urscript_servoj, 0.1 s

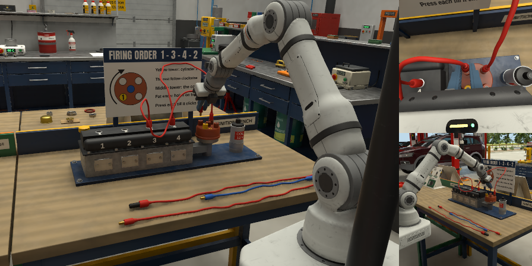R joints 12 37 85 2 21 -3, 787 -150 206, 60 -11 -79, -19 -98 -1, 15. Torso joints 555. Base. Camera -302 648 559, 77 -56 -32, -58 -82 4
servoj([0.2084, 0.6414, 1.4749, 0.0399, 0.3689, -0.0439])
rq_move(221)
set_torso([0.555])
set_base([0.000, 0.000, 0.0000])

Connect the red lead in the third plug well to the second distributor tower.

servoj([0.2082, 0.6407, 1.4756, 0.0424, 0.3694, -0.0442])
rq_move(255)
